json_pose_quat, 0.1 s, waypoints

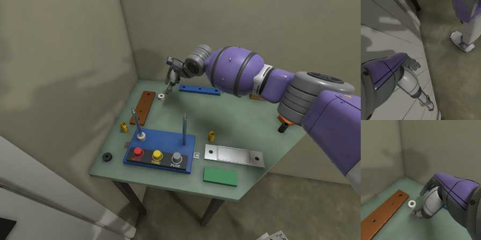R 696 -115 880, 7 44 -89, 98 -17 0, 28, tips 15 17 124, 15 76 126, 6 44 74, -10 40 66. L -34 331 403, -62 17 -76, -78 -7 62, 96, tips 15 12 123, 21 -106 124, 4 -106 125, -13 -107 122. Base. Head -16 50. Camera 161 -21 1308, 62 -17 -77, -27 -96 0
{"right": {"position": [0.696, -0.115, 0.880], "rotation": [0.149, -0.745, -0.626, -0.175], "gripper": 0.028, "thumb": [0.015, 0.017, 0.124], "index": [0.015, 0.076, 0.126], "middle": [0.006, 0.044, 0.074], "ring": [-0.010, 0.040, 0.066]}, "left": {"position": [-0.034, 0.331, 0.403], "rotation": [0.167, 0.667, -0.661, -0.300], "gripper": 0.096, "thumb": [0.015, 0.012, 0.123], "index": [0.021, -0.106, 0.124], "middle": [0.004, -0.106, 0.125], "ring": [-0.013, -0.107, 0.122]}, "base": [0.000, 0.000, 0.000], "head": [-0.271, 0.872]}

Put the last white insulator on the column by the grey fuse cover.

{"right": {"position": [0.708, -0.127, 0.852], "rotation": [0.140, -0.747, -0.627, -0.169], "gripper": 0.029, "thumb": [0.015, 0.018, 0.124], "ring": [-0.010, 0.041, 0.066]}, "left": {"position": [-0.035, 0.331, 0.403], "rotation": [0.166, 0.666, -0.661, -0.301]}, "head": [-0.288, 0.872]}
